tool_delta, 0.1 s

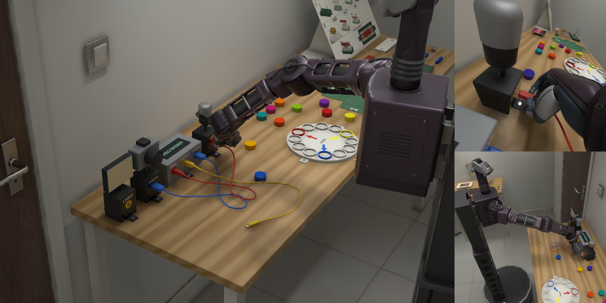R -7 1086 1809, -34 90 27, 61 0 79, 0, tips 14 31 90, 15 51 93, 5 27 74, -8 35 48, -18 32 46. Base. Camera 1128, 1 52 85, 100 -2 0

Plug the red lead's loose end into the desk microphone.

R508499504500500502500t505525479i507470473m498500504r500500500l500500500 B500500500
